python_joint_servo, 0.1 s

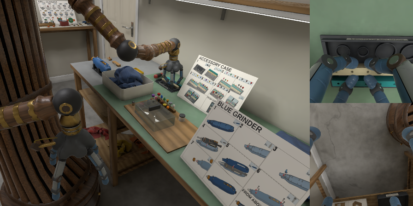R joints 86 37 -104 118 37 -104 -58, 503 -303 57, 0 0 -100, 0 100 0, 195, tips 0 -110 179, 109 0 179, 0 109 179, -109 0 179. L joints -6 49 84 82 -46 -84 -64, 590 652 30, 6 8 -100, -98 -16 -7, 25, tips 0 22 178, 22 0 178, -1 -23 179, -23 -2 178. Torso joints 456. Base. Camera 903 -734 663, -26 83 -50, 94 34 7
right.servo_j([1.496, 0.643, -1.809, 2.060, 0.646, -1.823, -1.014])
right.gripper.move(0.195)
right.move_thumb(0.000, -0.110, 0.179)
right.move_index(0.109, 0.000, 0.179)
right.move_middle(0.000, 0.109, 0.179)
right.move_ring(-0.109, 0.000, 0.179)
left.servo_j([-0.113, 0.853, 1.459, 1.437, -0.806, -1.474, -1.118])
left.gripper.move(0.025)
left.move_thumb(0.000, 0.022, 0.178)
left.move_index(0.022, 0.000, 0.178)
left.move_middle(-0.001, -0.023, 0.179)
left.move_ring(-0.023, -0.002, 0.178)
torso.move(0.456)
base.move(0.000, 0.000, 0.000)

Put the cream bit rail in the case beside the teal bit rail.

left.servo_j([-0.113, 0.851, 1.458, 1.438, -0.809, -1.473, -1.118])
left.gripper.move(0.026)
left.move_thumb(0.000, 0.023, 0.178)
left.move_index(0.023, 0.000, 0.178)
left.move_middle(-0.001, -0.024, 0.179)
left.move_ring(-0.024, -0.002, 0.178)
base.move(0.000, 0.000, -0.001)
